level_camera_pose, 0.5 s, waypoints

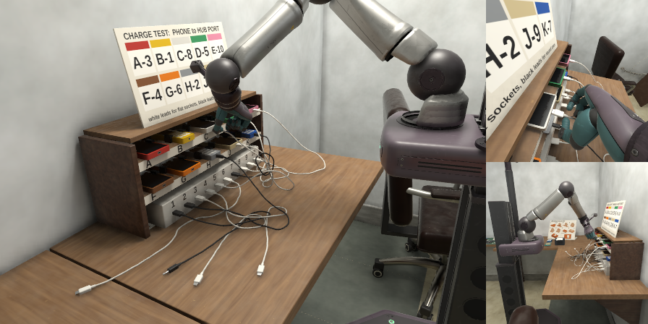R -68 291 965, -38 88 29, 62 1 79, 7, tips 17 31 106, 18 63 109, 6 43 70, -10 40 61, -22 40 55. Base. Camera 479, -2 37 93, 100 5 0
R483573491462588529562501579007t500500500i500500500m500500500r500500500l500500500 B500500500

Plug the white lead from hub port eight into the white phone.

R482574491463588529562501579000t500505500i501495499m500501504r500500505l501499505
